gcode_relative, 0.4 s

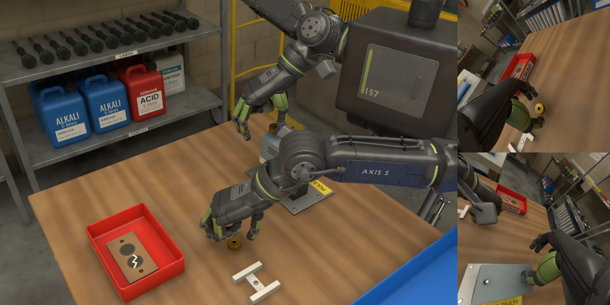R 425 -139 939, 0 1 -100, 77 -64 -1, 51, tips 17 12 125, 24 78 126, 6 77 125, -10 40 65, -22 39 59. L 605 -60 837, -1 1 -100, -59 81 1, 46, tips 15 -17 124, 24 -77 126, 6 -77 125, -10 -40 66, -21 -40 60. Base. Camera 1013 278 1416, -61 -52 -60, -65 76 0

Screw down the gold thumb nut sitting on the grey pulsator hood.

T1 G91 G1 X-4.6 Y-15.7 Z-0.3 A0.3 B-0.3 C9.7 S41.3
T1 M100 (thumb) -1.8 3.8 -0.8
T2 G91 G1 X-0.3 Y0.3 Z0.1 A0.0 B0.0 C0.0 S46.1
